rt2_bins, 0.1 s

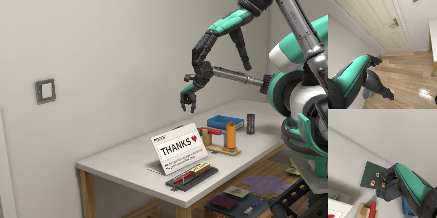R 444 -494 182, 1 1 -100, 67 -74 0, 20, tips 15 22 124, 15 71 126, 6 44 74, -10 40 66, -22 39 60. L 378 356 511, 1 0 -100, -100 0 -1, 96, tips 15 12 123, 21 -106 124, 4 -106 125, -13 -107 122, -28 -104 102. Base. Camera 479 1275 652, 4 -97 -25, -100 -3 -4

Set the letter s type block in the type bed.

0 125 114 122 128 127 94 201 128 128 128 128 128 128 128 128 128 128 128 128 128 128 128 128 128 128 128 128 128 0 128 128 128 128 128 128 128 128 128 128 128 128 128 128 128 128 128 128
